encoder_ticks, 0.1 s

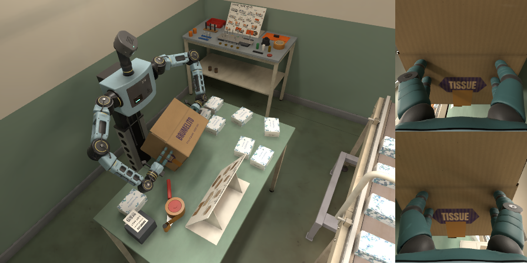R joints 72 57 -115 72 7 86 79, 423 -199 184, -17 98 0, 49 9 87, 112, tips 19 -66 131, 19 66 131, -19 66 131, -19 -65 131. L joints 69 74 -118 110 20 50 60, 365 130 183, 18 -98 0, -49 -9 -87, 112, tips 19 68 130, 19 -68 130, -19 -68 130, -19 68 130. Torso joints 806. Base. Camera 1156 -841 1338, -42 56 -72, 83 55 -6
2873,2698,740,2866,2126,3022,2944,112,19,-66,131,19,66,131,-19,66,131,-19,-65,131,2838,2888,701,3297,2272,2622,2731,112,19,68,130,19,-68,130,-19,-68,130,-19,68,130,806,0,0,2048

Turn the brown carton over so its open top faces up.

2882,2687,717,2867,2142,3016,3080,112,19,-67,131,19,66,131,-19,66,130,-19,-67,130,2852,2877,683,3299,2285,2613,2869,112,19,65,131,19,-68,130,-19,-63,132,-19,65,131,806,0,0,2048
